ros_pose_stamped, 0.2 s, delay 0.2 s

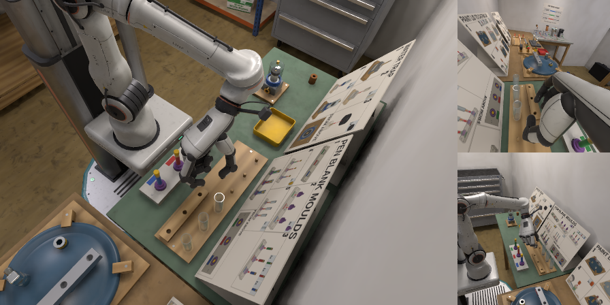R 471 -75 97, 36 -21 -91, -47 -88 2, 21, tips 24 37 155, 24 97 156, 8 62 106, -14 57 94, -30 55 84. Camera 673 -351 802, -27 45 -85, 81 58 6
pose: {position: {x: 0.4715, y: -0.0753, z: 0.0966}, orientation: {x: 0.947, y: -0.237, z: 0.207, w: 0.060}}
gripper: {position: 0.0213}
thumb: {thumb_x: 0.0243, thumb_y: 0.0365, thumb_z: 0.1548}
index: {index_x: 0.0241, index_y: 0.0966, index_z: 0.1561}
middle: {middle_x: 0.0085, middle_y: 0.0617, middle_z: 0.1055}
ring: {ring_x: -0.0140, ring_y: 0.0570, ring_z: 0.0937}
little: {little_x: -0.0302, little_y: 0.0552, little_z: 0.0845}

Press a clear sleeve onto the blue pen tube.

pose: {position: {x: 0.4898, y: -0.0870, z: 0.0915}, orientation: {x: 0.940, y: -0.245, z: 0.231, w: 0.064}}
gripper: {position: 0.0208}
thumb: {thumb_x: 0.0243, thumb_y: 0.0366, thumb_z: 0.1548}
index: {index_x: 0.0240, index_y: 0.0965, index_z: 0.1560}
middle: {middle_x: 0.0084, middle_y: 0.0618, middle_z: 0.1053}
ring: {ring_x: -0.0141, ring_y: 0.0570, ring_z: 0.0939}
little: {little_x: -0.0303, little_y: 0.0560, little_z: 0.0837}
